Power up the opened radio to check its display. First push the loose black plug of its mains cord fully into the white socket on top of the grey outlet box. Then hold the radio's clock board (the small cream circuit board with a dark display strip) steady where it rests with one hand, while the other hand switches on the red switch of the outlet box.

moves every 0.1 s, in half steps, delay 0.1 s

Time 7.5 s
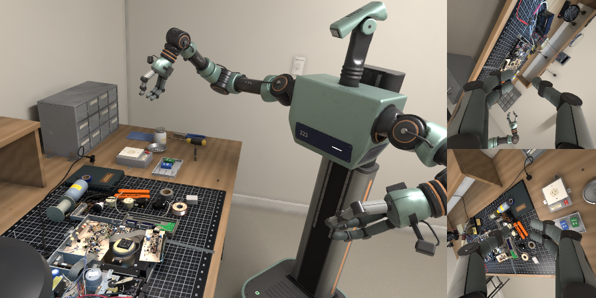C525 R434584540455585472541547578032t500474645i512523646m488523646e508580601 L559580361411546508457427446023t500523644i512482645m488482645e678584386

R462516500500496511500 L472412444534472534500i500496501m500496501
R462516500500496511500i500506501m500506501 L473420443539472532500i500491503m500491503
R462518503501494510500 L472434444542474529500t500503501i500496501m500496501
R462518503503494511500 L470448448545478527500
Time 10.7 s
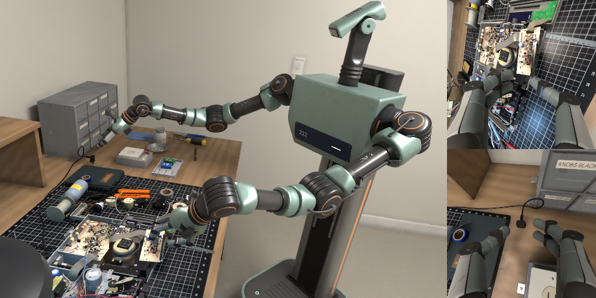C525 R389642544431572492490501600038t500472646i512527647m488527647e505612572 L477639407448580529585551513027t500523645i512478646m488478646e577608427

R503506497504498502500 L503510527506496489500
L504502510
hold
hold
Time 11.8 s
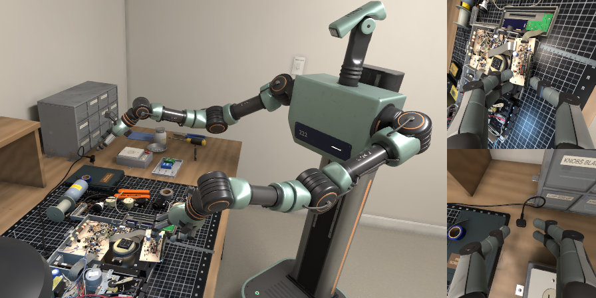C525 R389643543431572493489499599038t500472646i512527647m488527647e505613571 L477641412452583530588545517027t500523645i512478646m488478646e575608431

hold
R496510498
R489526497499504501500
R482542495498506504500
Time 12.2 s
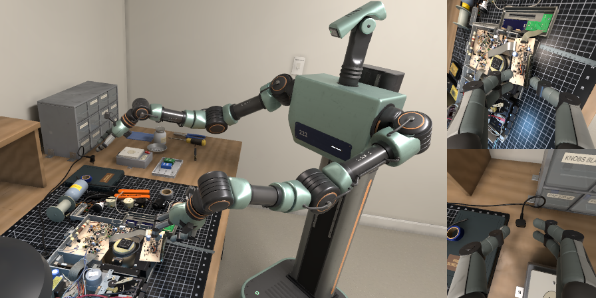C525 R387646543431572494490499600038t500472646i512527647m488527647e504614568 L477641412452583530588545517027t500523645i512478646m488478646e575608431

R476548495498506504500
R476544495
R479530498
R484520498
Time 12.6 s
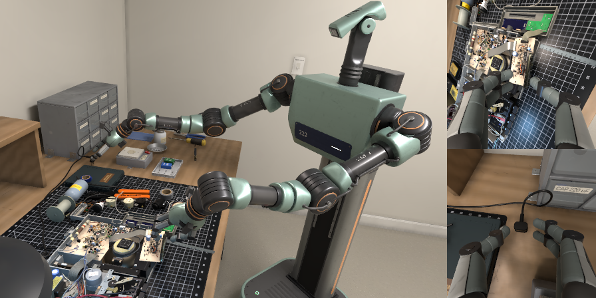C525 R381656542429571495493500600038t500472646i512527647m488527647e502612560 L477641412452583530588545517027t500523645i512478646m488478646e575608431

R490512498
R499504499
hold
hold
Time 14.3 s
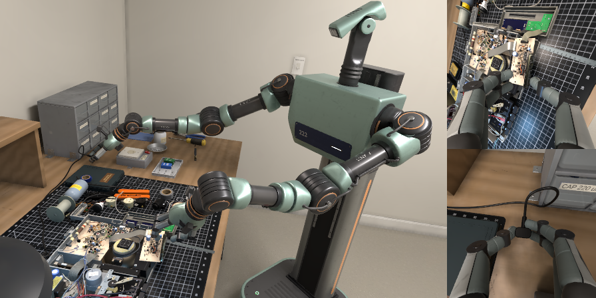C525 R380658542429571495493500600013t500486643i512513644m488519646e500611557 L477641412452583530588545517027t500523645i512478646m488478646e575608431

hold
R507476502
R511454503501500499500
R514436506
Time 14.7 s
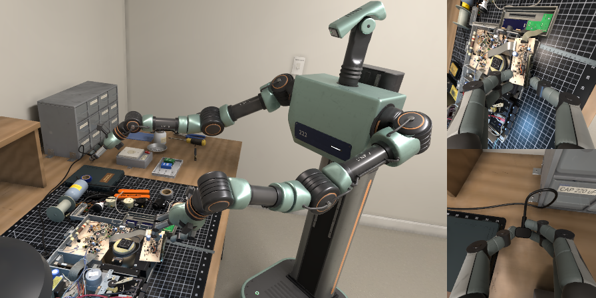C525 R380654542430571496493499600013t500486643i512513644m488519646e501611559 L477641412452583530588545517027t500523645i512478646m488478646e575608431

R518430508503500497500
R528436512504502493500
R541452514505502490500
R553472521506502489500
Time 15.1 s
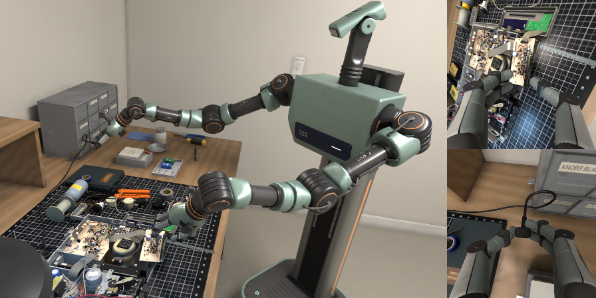C525 R385642544432573498494497600013t500486643i512513644m488519646e501611564 L477641412452583530588545517027t500523645i512478646m488478646e575608431

R564486527510502488500
R570494530510502485500
R571496532510502485500t500537475m500462478
R570496530510504485500
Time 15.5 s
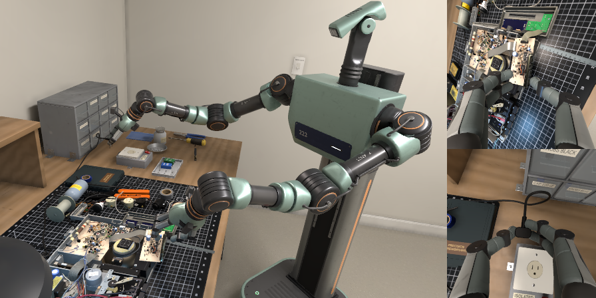C525 R399640550440580504495491599013t500486643i512513644m488519646e505612575 L477641412452583530588545517027t500523645i512478646m488478646e575608431

R570496530510504485500
R561500527509502486500
R547506521506502489500
R532510514
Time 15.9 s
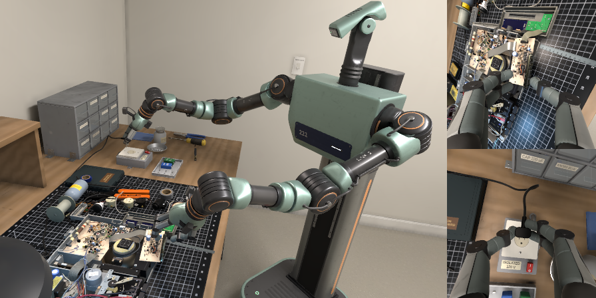C525 R412640556448585511495484599013t500486643i512513644m488519646e510610587 L477641412452583530588545517027t500523645i512478646m488478646e575608431

R518512508
R511508503
hold
hold
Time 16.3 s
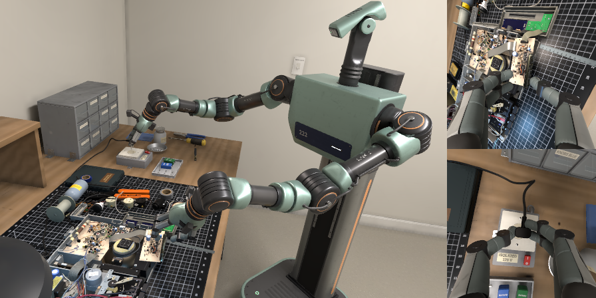C525 R416643558450586512496484599013t500486643i512513644m488519646e512608591 L477641412452583530588545517027t500523645i512478646m488478646e575608431

hold
R499500499500504494500
R494504497500506492500
R497504497500504494500
R501504499
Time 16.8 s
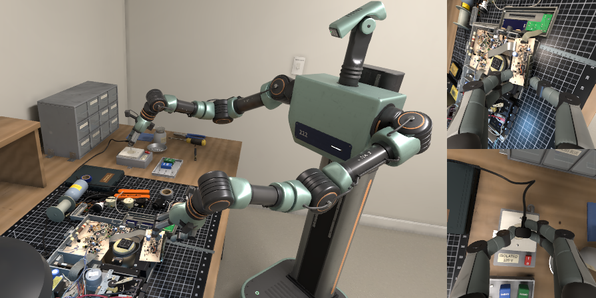C525 R414644557454588513497484599013t500486643i512513644m488519646e510610586 L477641412452583530588545517027t500523645i512478646m488478646e575608431

R506504500i500474487m500461477
R506504500
R503504500
R503506500
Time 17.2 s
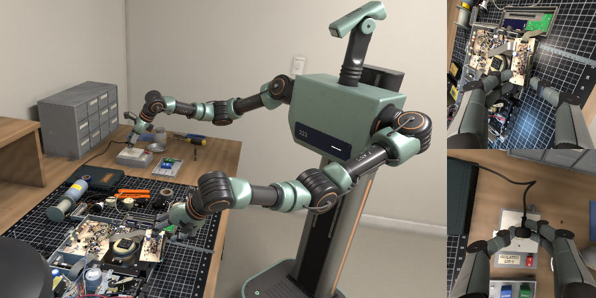C525 R415645557454588513498484599013t500486643i512513644m488519646e511611586 L477641412452583530588545517027t500523645i512478646m488478646e575608431

hold
hold
hold
R503504500
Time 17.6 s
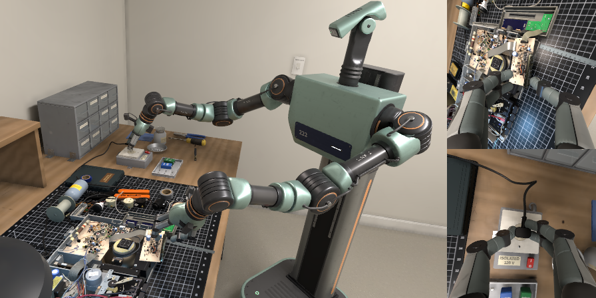C525 R415647557454588513498484599013t500486643i512513644m488519646e511611586 L477641412452583530588545517027t500523645i512478646m488478646e575608431

R503512500
R504518502
R503520503
R503522503
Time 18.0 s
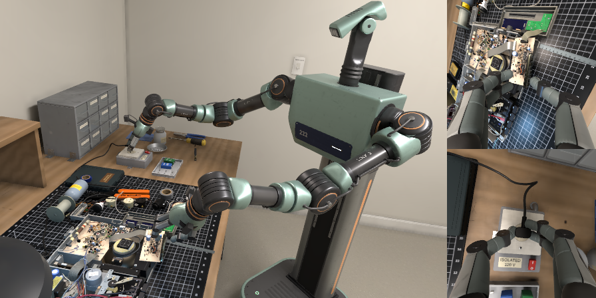C525 R415649557453587513498484599013t500486643i512513644m488519646e511612586 L478641412452582530588545517027t500523645i512478646m488478646e575608431

R503528503t500536476m500461475
R503532503
R503536503
R503536503t500536475i500470484m500464482
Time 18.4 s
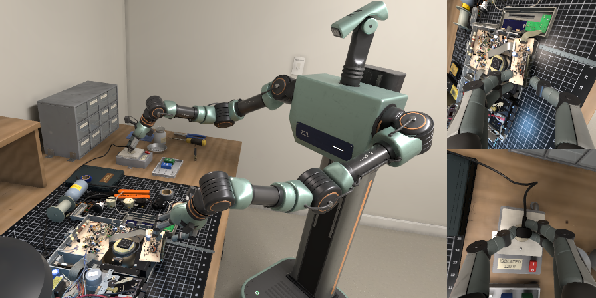C525 R415650557452587513498484599013t500487642i512514645m488519646e512613585 L478641412452582530588545517027t500523645i512478646m488478646e575607431

hold
hold
R503536506
R503542506
R503546506
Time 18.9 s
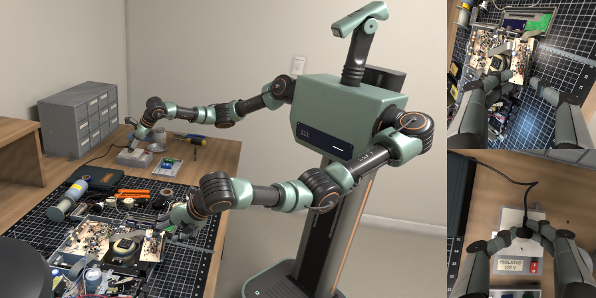C525 R415651557452587513498484599013t500488642i512515645m488520646e512614585 L478641412452582530588545517027t500523645i512478646m488478646e575607430

R501552504
hold
hold
hold
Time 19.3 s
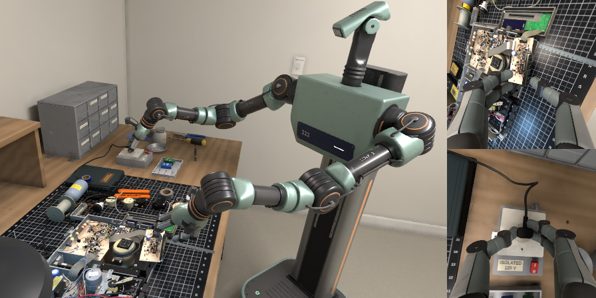C525 R415651557451586514499483599013t500488641i512515645m488521646e512614584 L479641412452582530588545517027t500523645i512478646m488478646e575607430

R503556506
R501560507
R501562507
R501566507
hold
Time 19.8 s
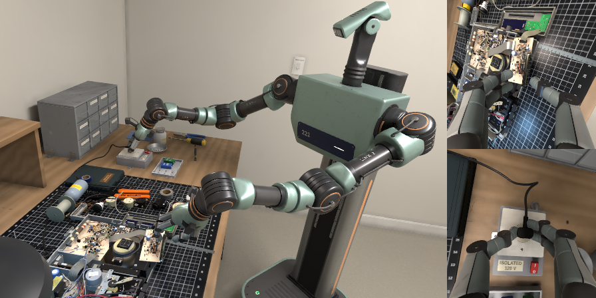C525 R415651556451586514499483598013t500488641i512515645m488521646e512615584 L479640412452582530588545517027t500523645i512478646m488478646e575607430

R501566507
hold
hold
R501550507 L484516504497498497500
R501534507 L479530504496496496500
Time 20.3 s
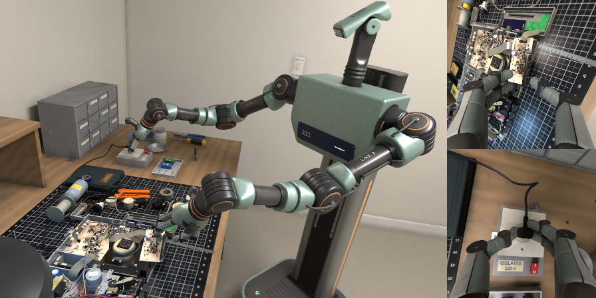C525 R415651556451586515499483598013t500489641i512515645m488521646e512615584 L479641412452582530588545517027t500523645i512478646m488478646e575607430

R501520507 L477540505497496494500
R503508506 L479546504497494494500
R503500506 L486542505
R503494506 L493534507
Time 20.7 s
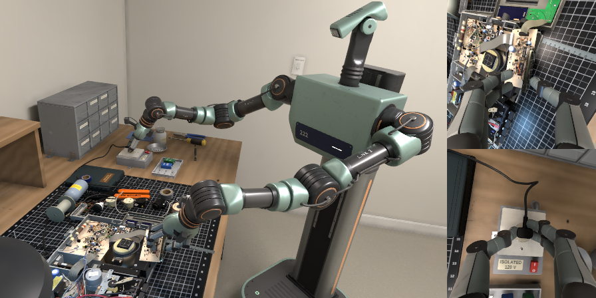C525 R415651557454588514498484599013t500488642i512515645m488520646e512614585 L474651412454585527589542519027t500523645i512478646m488478646e573603430

R503492506 L498526504
R503490503 L500516503
R503490503
Rt500537474i500471484m500464481
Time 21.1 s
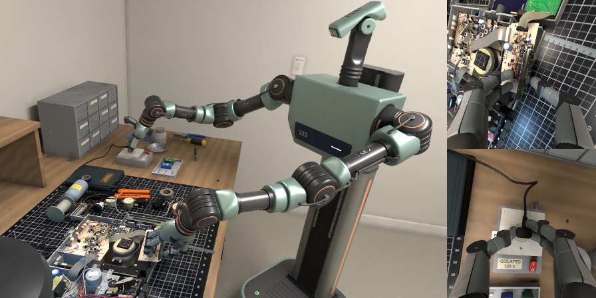C525 R415650557454588513498484599013t500487642i512514645m488520647e511613586 L472656413454585527589542519027t500523645i512478646m488478646e573602430

hold
L507498502
hold
hold
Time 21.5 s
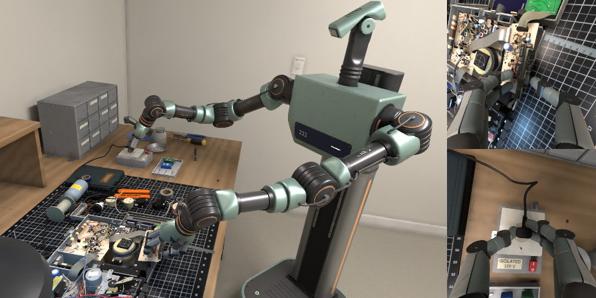C525 R415650557454588513498484599013t500487642i512514645m488520647e512613586 L473656413454585526589542519027t500523645i512478646m488478646e573602430

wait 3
L507498502
hold
L506498503
hold
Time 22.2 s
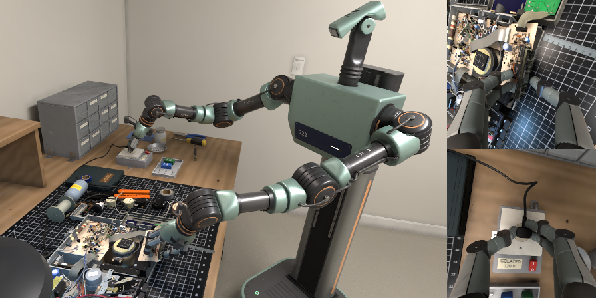C525 R415650557454588513498484599013t500487642i512514645m488520647e512613586 L473656413454585526589542519027t500523645i512478646m488478646e573603430

hold
R501494501t500521489i500485494m500481493
Rt500501500i500499500m500499500
R503496500500500500500t500498500i500501500m500501500
Rt500498500i500502500m500502500
